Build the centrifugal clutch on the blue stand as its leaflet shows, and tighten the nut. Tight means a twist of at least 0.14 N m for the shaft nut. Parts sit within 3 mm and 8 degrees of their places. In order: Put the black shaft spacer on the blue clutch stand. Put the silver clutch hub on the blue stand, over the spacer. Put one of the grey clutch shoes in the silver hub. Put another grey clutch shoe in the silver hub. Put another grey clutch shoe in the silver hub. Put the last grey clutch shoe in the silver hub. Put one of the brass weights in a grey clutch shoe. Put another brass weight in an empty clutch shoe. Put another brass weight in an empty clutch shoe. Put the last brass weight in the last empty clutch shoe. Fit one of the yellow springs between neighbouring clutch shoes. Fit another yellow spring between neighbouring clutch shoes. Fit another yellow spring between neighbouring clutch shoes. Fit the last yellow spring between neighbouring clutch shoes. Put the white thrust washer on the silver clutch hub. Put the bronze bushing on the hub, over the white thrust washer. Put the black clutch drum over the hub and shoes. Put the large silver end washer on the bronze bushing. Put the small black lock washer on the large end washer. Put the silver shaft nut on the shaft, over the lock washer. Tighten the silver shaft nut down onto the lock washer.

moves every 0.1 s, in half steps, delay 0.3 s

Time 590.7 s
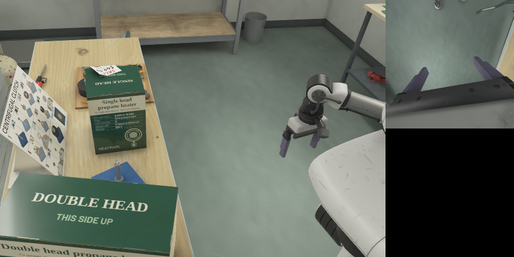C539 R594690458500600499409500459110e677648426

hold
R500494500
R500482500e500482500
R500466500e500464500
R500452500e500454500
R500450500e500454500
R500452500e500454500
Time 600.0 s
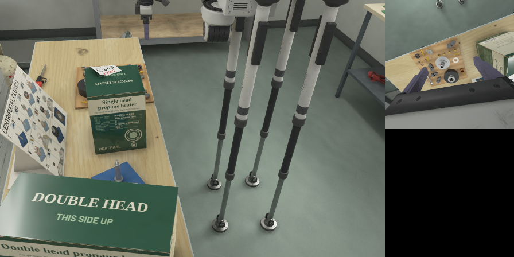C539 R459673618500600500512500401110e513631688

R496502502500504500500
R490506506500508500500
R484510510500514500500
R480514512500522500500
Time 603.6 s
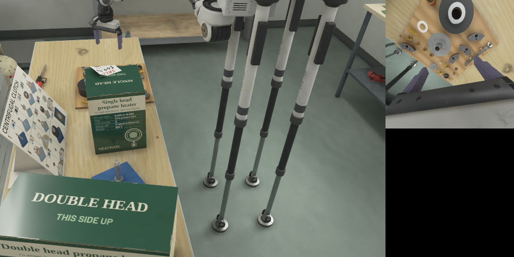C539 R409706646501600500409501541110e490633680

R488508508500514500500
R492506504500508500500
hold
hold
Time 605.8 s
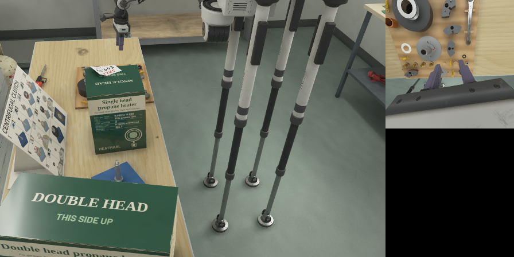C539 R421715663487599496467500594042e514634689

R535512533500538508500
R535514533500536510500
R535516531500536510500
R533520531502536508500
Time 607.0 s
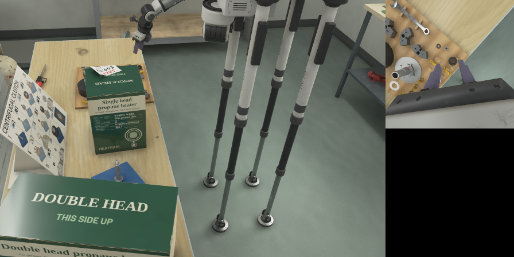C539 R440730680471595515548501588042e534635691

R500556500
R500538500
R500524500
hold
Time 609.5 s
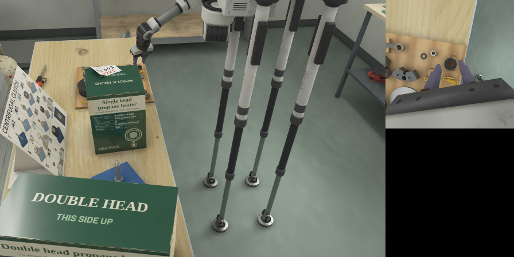C539 R441748680480594527582501557042e525649693

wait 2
R500502500
R500506500
R500510500
R500512500
R502512500
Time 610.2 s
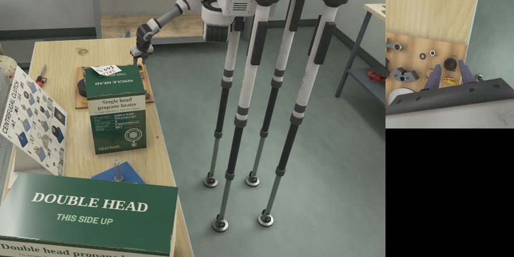C539 R441749680480594527582501557042e525650693

R502512500
R500510500
R498510498
R500508500
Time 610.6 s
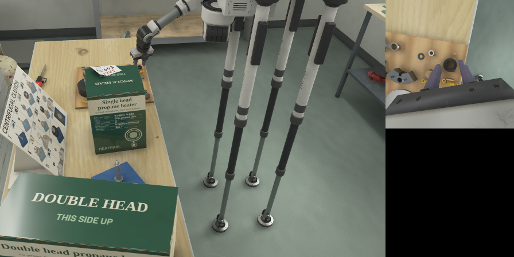C539 R441751680480594527582501557042e525652693

R500504500
hold
R500500500500500500480
hold
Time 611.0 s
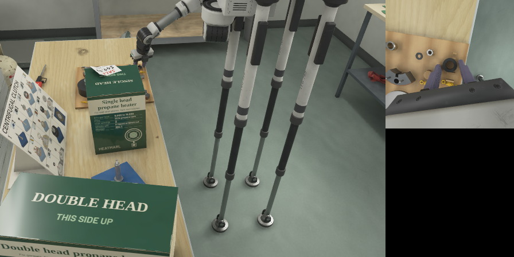C539 R441753680480594527582501557042e525653693

hold
hold
hold
hold
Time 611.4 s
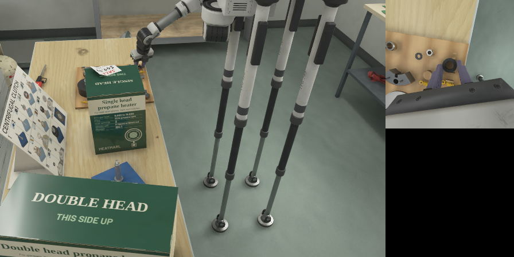C539 R441753680480594527582501558033e525653693

R500490500
R500476500
R500446500
R498414502
R502394500
R502402496e520428490
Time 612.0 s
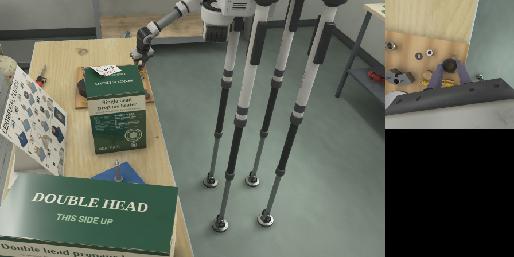C539 R441750680481595526582501557029e525650693

R500440498
R500482498
hold
R500500500
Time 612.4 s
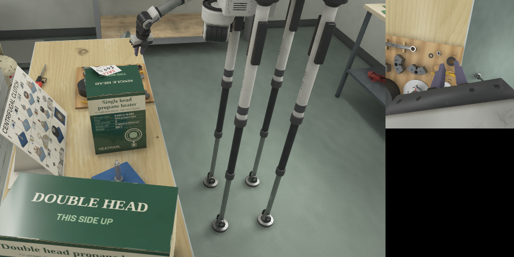C539 R441730680480594527582500557022e529637691

R500502502500502500500
R498506502500506500520
R498514500500514500500
R498520502502522500500
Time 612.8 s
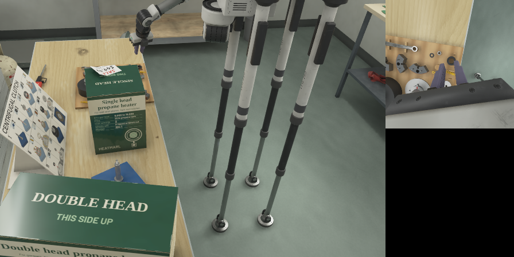C539 R441730680480594527582500557022e529637691

R500536502502524500500
R500554500500522502500
R502562500500516500500
R500558500
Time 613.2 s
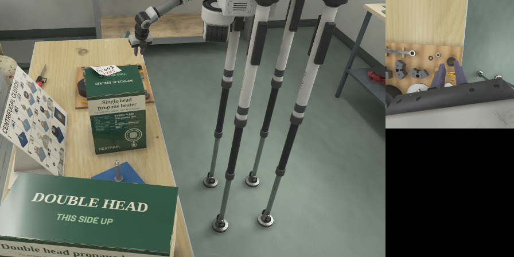C539 R441735680484594530589500545034e525641692

R500544500
R500528500
R500514498
R500504500
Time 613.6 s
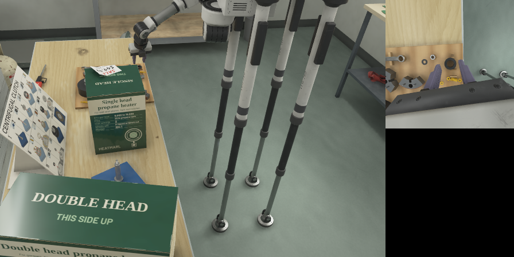C539 R441747680487594531592500539042e521650693

hold
hold
hold
hold
R500500500
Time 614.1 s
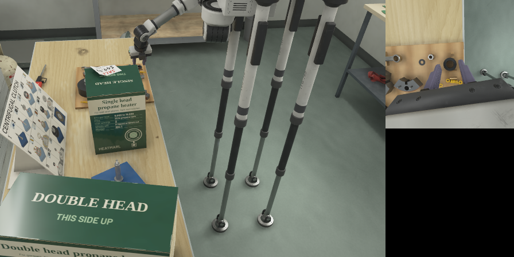C539 R441749680487594531592500539042e521651693

R500504500
R500508502
R500512502
R500512500
R500512500
R500512500
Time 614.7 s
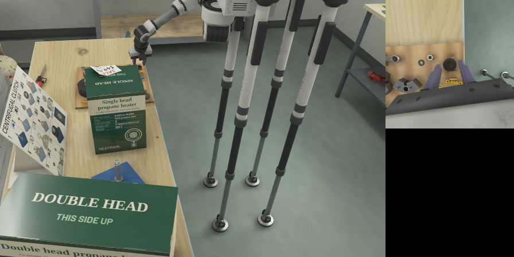C539 R441750681487594531592500539042e521652693

R500510500
R500508500
R500504500500500502500
hold
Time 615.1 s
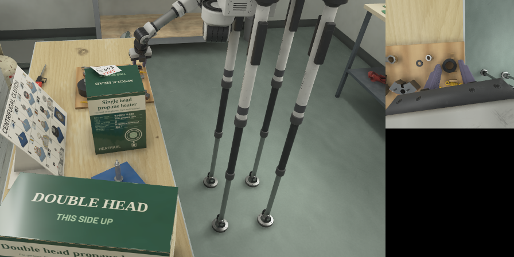C539 R441753681487594531592500539042e520653693

hold
R500500500500500500480
hold
hold
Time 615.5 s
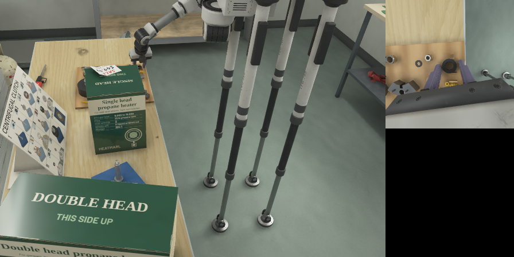C539 R441753681486594531592501539042e521654693

hold
hold
hold
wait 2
R500490500
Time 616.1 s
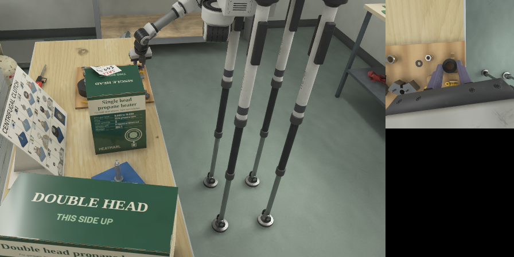C539 R441753681486594531592501539032e521654693

R500476500
R500446500
R502420500
R502408498
R498398496
R498392484500498500500e516428488
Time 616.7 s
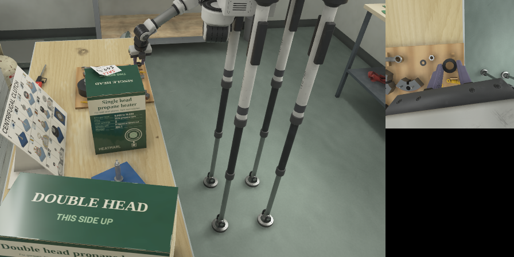C539 R441743681486594531592501539032e523648693

R499394468500496500500e508428484
R497410442
R496426420498496498500e484474492
R496438408e476498498
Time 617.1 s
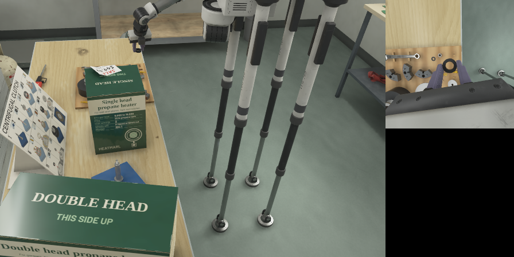C539 R441721677485594532592501540032e526633690

R498442404500498500500e464492493
R498444400500496500500e454498493
R496444400e444506493
R496444402500498500500e440494487
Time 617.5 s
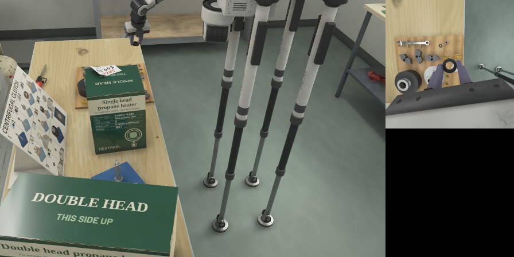C539 R440706658485594531591501542032e521628688

R496444402500496500500
R496444402
R498444400498496500500
R498444400e427484463
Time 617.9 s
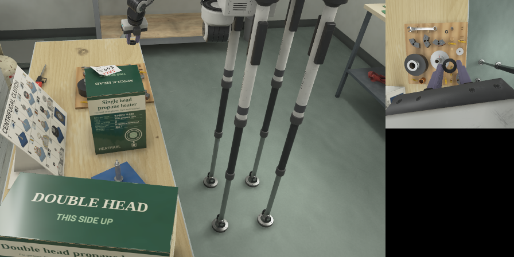C539 R439694637484594531589500545032e508626685

R498444402500498500500e419498460
R498446400500496500500e419488450
R498450398
R502460396500496500500
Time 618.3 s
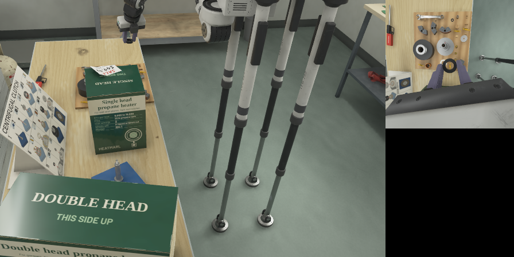C539 R439682616483594530588501547032e492622677

R504472392
R504484388498496500500
R506492386e424500412
R506498386498496500500e420522408
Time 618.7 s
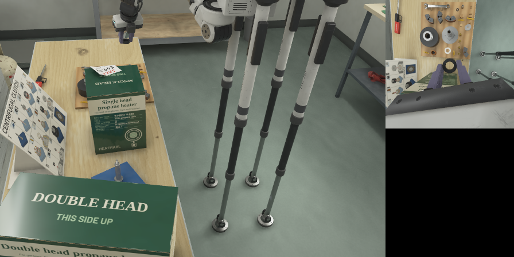C539 R439673594482594530587500549032e477614661

R506502386500496498500e430514401
R506502388500496500500e448498395
R508500386e460490393
R508500386498496500500e466496393
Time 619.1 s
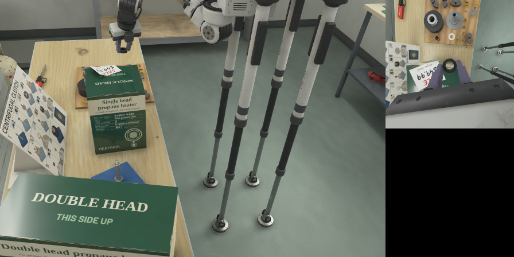C539 R440672569482594530586500551032e461615641

R506500388500496500500e472500391
R506502388500496500500e478506392
R508500388
R508500388498496500500
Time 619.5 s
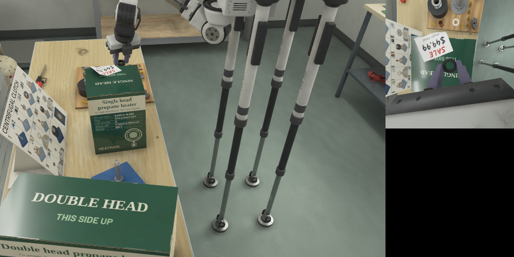C539 R442672545482594530585500553032e453614617

R506502388
R506504388500496500500
R506506388500496500500
R506518390500496502500
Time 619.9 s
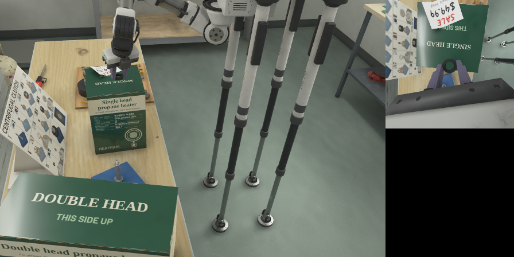C539 R443672521481594529584500555032e452616593

R504538398498496502500
R504564414498496500500
R501584428500496500500
R501594438500496502500
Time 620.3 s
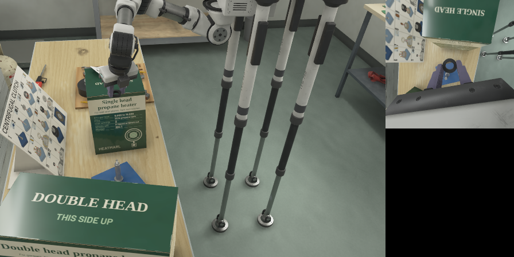C539 R445676497480594529582500557032e456621570

R501598444498496502500
R501592450498496500500
R501584454
R501570462500498500500
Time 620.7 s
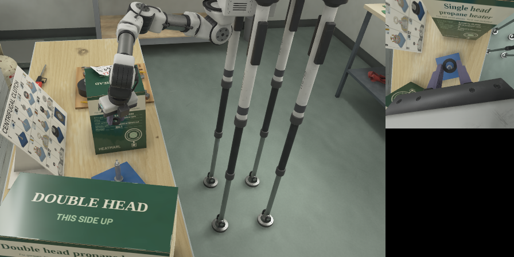C539 R445695482479594528581500559032e459633555

R499554472
R498534482
R500522490498498500500
R500510494
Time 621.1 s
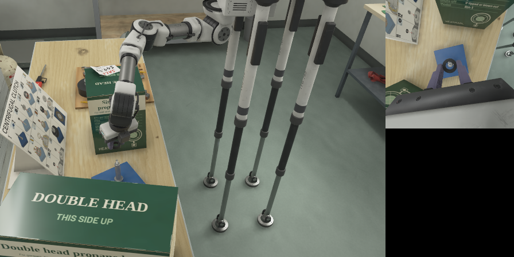C539 R446710474479594528580500560032e463643546

hold
hold
hold
hold
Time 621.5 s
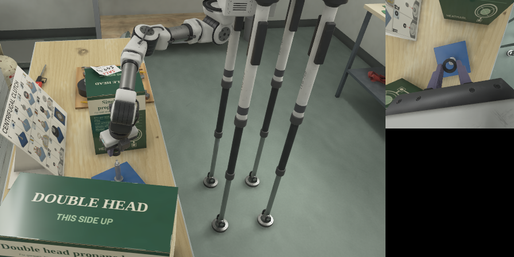C539 R446713472479594527579500561032e464645545

R500508500
R500516500
R500528500
R500536500
R500540500
R500536500
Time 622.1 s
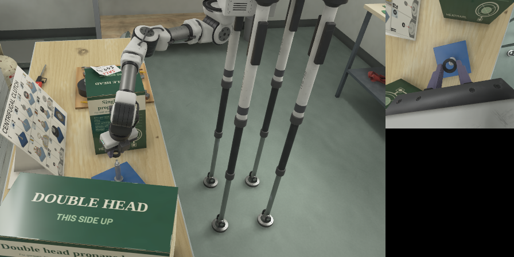C539 R445716472479594527579500561032e464647545

R500524500
R500516500
hold
hold
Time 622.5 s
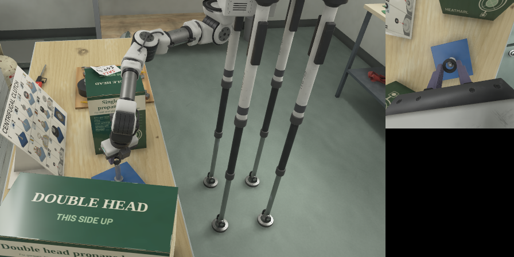C539 R446723472479594527579500561032e464650544

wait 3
R500502500
R500506502
R500510502
R500510502
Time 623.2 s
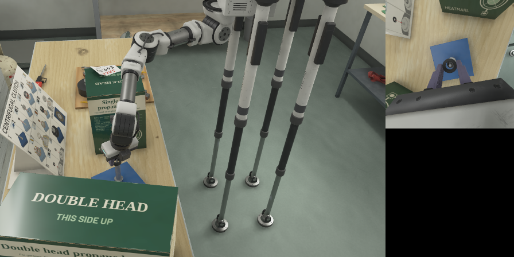C539 R446724472479594527579500561032e464651544

R500510500
R500512500
R500514500
R500516500
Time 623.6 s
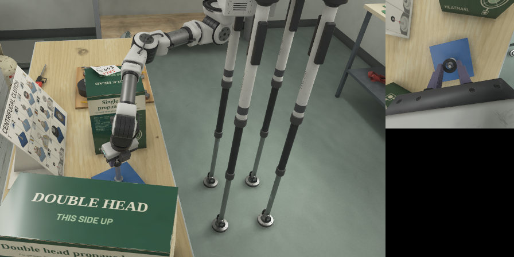C539 R446726473479594527579500561032e464652544

R500512500
R500510500
R500510500
R500512500
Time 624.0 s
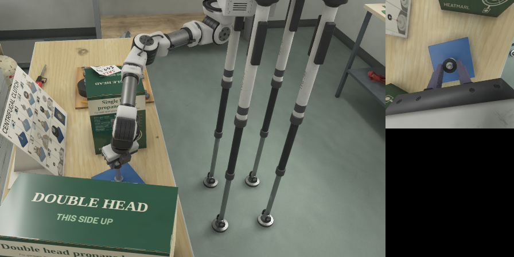C539 R446729473479594527579500561032e464654544

R500512500
R500512500
R500510500
R500512500
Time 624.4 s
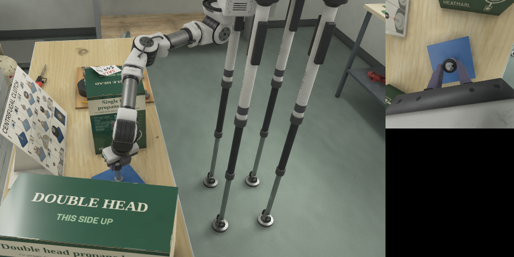C539 R446732473479594527579500561032e464655544

R500512500
R500512500
R500512500
R500512500
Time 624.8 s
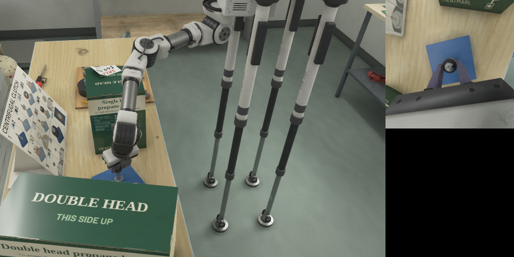C539 R446734473479594527579500561032e464656543

R500510498
R500510498
R498510500
R498512500
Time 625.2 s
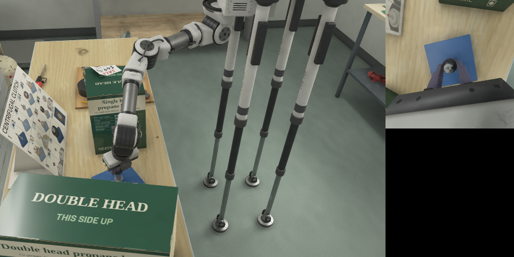C539 R446737473479594527579500561032e465658543

R500512500
R500512500500500502500
R500512500
R500512500
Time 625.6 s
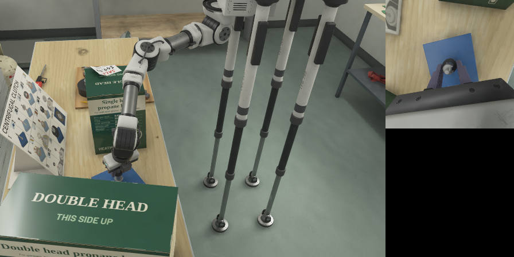C539 R446739473479594527579500561032e465659543

R500512500
R500512500
R498512500
R498510500
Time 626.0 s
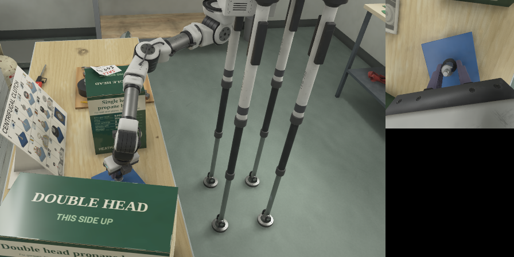C539 R446742473479594527579501561032e466661542

R500510500
R500512500
hold
hold
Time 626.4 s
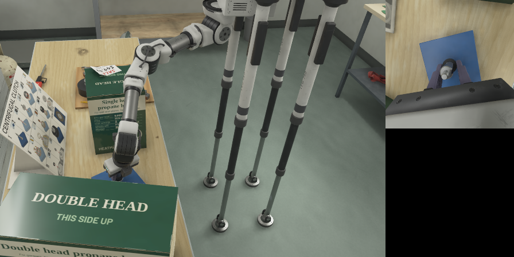C539 R446744473479594527579500561032e466662542

R500504500500500500510
R500504500500500500508
hold
hold
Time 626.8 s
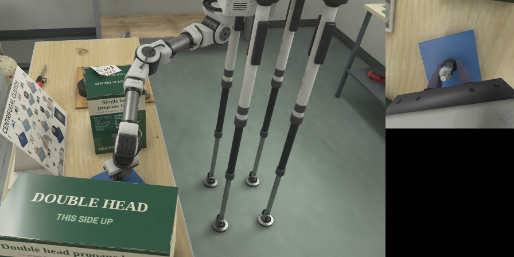C539 R446745473479594527579500561032e466662542

hold
hold
hold
hold
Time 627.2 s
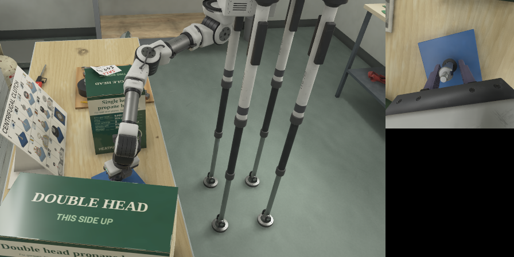C539 R446745473479594527579501561040e466663542

R500490500
R500476500
R500456500
R500436498
R498414498
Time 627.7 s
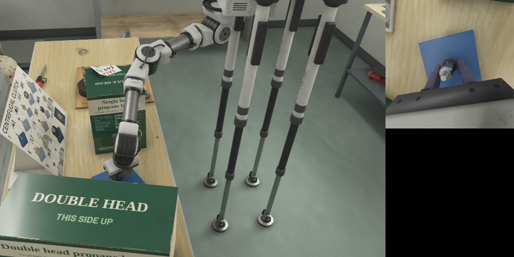C539 R446743473479594527579501561040e466661542

R498400500
R500394502500494498500
R500392504498486498495
R496394514498478498500
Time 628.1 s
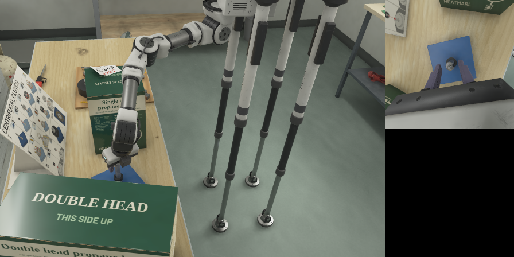C539 R445726472478594527579501561040e464652544

R493396528496476496500
R491402542496474494500
R489408552498474496500
R489412558498474496500
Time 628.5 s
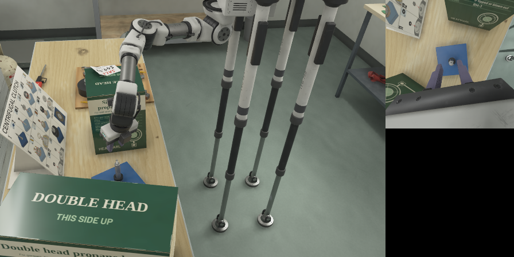C539 R445703476476595522570501571035e460638552

R489414564498474496500
R487422574498474494500
R484436582498474494500
R484460592498474494500
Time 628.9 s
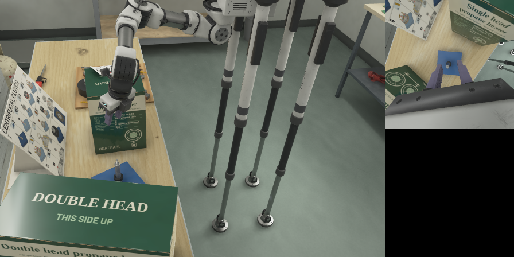C539 R443684488475596515554501584035e455625569

R484482602500474494500e478500614
R482494606500474494500e476524618
R480498606498474494500e484528620
R480500606498474496500e496520620
